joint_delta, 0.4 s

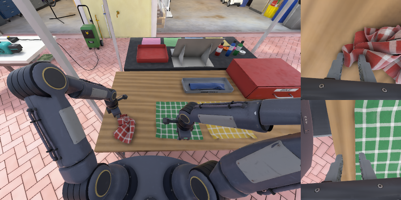R joints -18 10 1 138 -28 43 -48, 274 -155 102, 0 0 -100, 100 0 0, 30. L joints -1 37 -6 108 -27 37 -41, 444 228 18, -1 0 -100, -86 -50 1, 28. Torso joints 466. Base. Head 0 52. Camera 48 0 693, 62 0 -78, 0 -100 0

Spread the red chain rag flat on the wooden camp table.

L499500499501500498504495 B500500500
